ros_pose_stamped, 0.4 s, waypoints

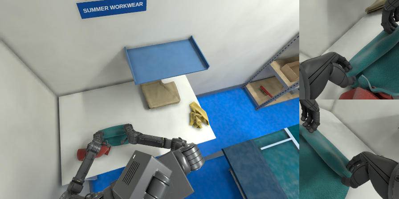R 444 -21 34, 8 6 -99, 100 -5 8, 27, tips 13 20 104, 18 59 105, 3 59 105, -11 59 103, -23 61 92. L 477 155 34, 5 -8 -100, -96 26 -7, 21, tips 13 -25 103, 18 -57 105, 3 -58 105, -11 -55 102, -23 -57 91. Base. Camera 88 32 1214, 39 -25 -88, -45 -89 6
right_pose: {position: {x: 0.4441, y: -0.0208, z: 0.0340}, orientation: {x: 0.723, y: 0.689, z: 0.050, w: 0.004}}
right_gripper: {position: 0.0271}
right_thumb: {thumb_x: 0.0130, thumb_y: 0.0195, thumb_z: 0.1043}
right_index: {index_x: 0.0178, index_y: 0.0593, index_z: 0.1051}
right_middle: {middle_x: 0.0031, middle_y: 0.0592, middle_z: 0.1054}
right_ring: {ring_x: -0.0106, ring_y: 0.0593, ring_z: 0.1025}
right_little: {little_x: -0.0232, little_y: 0.0608, little_z: 0.0918}
left_pose: {position: {x: 0.4769, y: 0.1554, z: 0.0344}, orientation: {x: 0.608, y: -0.793, z: 0.048, w: 0.006}}
left_gripper: {position: 0.0206}
left_thumb: {thumb_x: 0.0131, thumb_y: -0.0246, thumb_z: 0.1034}
left_index: {index_x: 0.0177, index_y: -0.0572, index_z: 0.1048}
left_middle: {middle_x: 0.0035, middle_y: -0.0583, middle_z: 0.1049}
left_ring: {ring_x: -0.0107, ring_y: -0.0552, ring_z: 0.1021}
left_little: {little_x: -0.0233, little_y: -0.0569, little_z: 0.0915}
base: {forward: 0.0000, left: 0.0000, turn_left: 0.000}

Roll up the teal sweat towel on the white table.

right_pose: {position: {x: 0.4500, y: -0.0036, z: 0.1070}, orientation: {x: 0.677, y: 0.732, z: 0.080, w: 0.017}}
right_gripper: {position: 0.0269}
right_thumb: {thumb_x: 0.0129, thumb_y: 0.0196, thumb_z: 0.1043}
right_index: {index_x: 0.0179, index_y: 0.0600, index_z: 0.1045}
right_middle: {middle_x: 0.0034, middle_y: 0.0597, middle_z: 0.1053}
right_ring: {ring_x: -0.0105, ring_y: 0.0594, ring_z: 0.1025}
right_little: {little_x: -0.0235, little_y: 0.0610, little_z: 0.0917}
left_pose: {position: {x: 0.4808, y: 0.1742, z: 0.1068}, orientation: {x: 0.600, y: -0.798, z: 0.048, w: 0.007}}
left_gripper: {position: 0.0264}
left_thumb: {thumb_x: 0.0131, thumb_y: -0.0196, thumb_z: 0.1044}
left_index: {index_x: 0.0177, index_y: -0.0592, index_z: 0.1048}
left_middle: {middle_x: 0.0035, middle_y: -0.0593, middle_z: 0.1049}
left_ring: {ring_x: -0.0107, ring_y: -0.0592, ring_z: 0.1021}
left_little: {little_x: -0.0234, little_y: -0.0609, little_z: 0.0915}
base: {forward: 0.0001, left: 0.0000, turn_left: 0.000}
